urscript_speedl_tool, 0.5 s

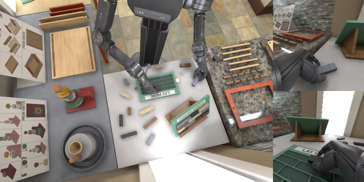R 129 912 283, 65 76 -1, 20 -19 -96, 9, tips 13 25 104, 13 55 105, 6 38 53, -9 35 47, -18 35 43. L 408 920 360, -33 74 -59, -86 3 52, 18, tips 13 -18 104, 13 -61 105, 5 -36 63, -9 -34 56, -18 -33 50. Base. Camera 938, 0 96 28, 100 0 0

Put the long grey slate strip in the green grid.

speedl(in_tool([-0.002, 0.000, 0.000, 0.05, 0.03, 0.04]), a=5) # right
rq_move(255) # right
set_thumb([0.000, 0.000, 0.000]) # right
set_index([0.000, 0.000, 0.000]) # right
set_middle([0.000, 0.000, 0.000]) # right
set_ring([0.000, 0.000, 0.000]) # right
set_little([0.000, 0.000, 0.000]) # right
speedl(in_tool([-0.001, 0.000, 0.002, 0.00, 0.00, 0.00]), a=5) # left
rq_move(197) # left
set_thumb([0.000, 0.000, 0.000]) # left
set_index([0.000, 0.000, 0.000]) # left
set_middle([0.000, 0.000, 0.000]) # left
set_ring([0.000, 0.000, 0.000]) # left
set_little([0.000, 0.000, 0.000]) # left
set_base([0.000, 0.000, 0.000])
